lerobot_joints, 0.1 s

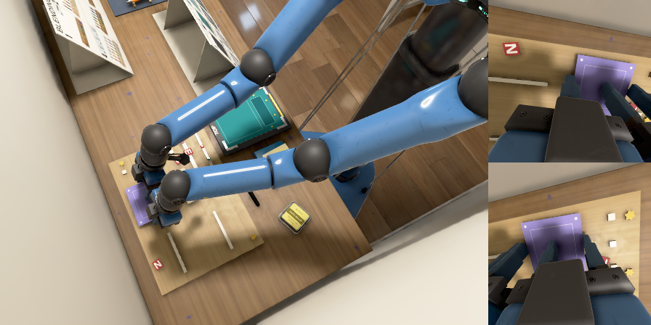R joints -13 42 51 0 -72 13, 731 -66 31, 34 8 -94, 1 -100 -8, 51. L joints -16 45 44 -3 -70 15, 734 38 30, 34 -4 -94, -4 -100 3, 0. Torso joints 663. Base. Camera 686 328 1022, -23 -32 -92, -89 45 6
{"right_j1.pos": -13.0, "right_j2.pos": 42.0, "right_j3.pos": 50.8, "right_j4.pos": 0.1, "right_j5.pos": -72.1, "right_j6.pos": 13.0, "right_grip.pos": 55, "left_j1.pos": -16.2, "left_j2.pos": 45.5, "left_j3.pos": 44.3, "left_j4.pos": -3.4, "left_j5.pos": -70.0, "left_j6.pos": 14.7, "left_grip.pos": 0, "t1.pos": 662.6, "forward.pos": 0.0, "left.pos": 0.0, "turn_left.pos": 0.0}

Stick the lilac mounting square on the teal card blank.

{"right_j1.pos": -13.1, "right_j2.pos": 41.8, "right_j3.pos": 52.3, "right_j4.pos": 0.6, "right_j5.pos": -73.2, "right_j6.pos": 12.9, "right_grip.pos": 53, "left_j1.pos": -16.3, "left_j2.pos": 45.2, "left_j3.pos": 46.0, "left_j4.pos": -2.9, "left_j5.pos": -71.3, "left_j6.pos": 14.6, "left_grip.pos": 0, "t1.pos": 662.5, "forward.pos": -0.1, "left.pos": 0.0, "turn_left.pos": 0.0}
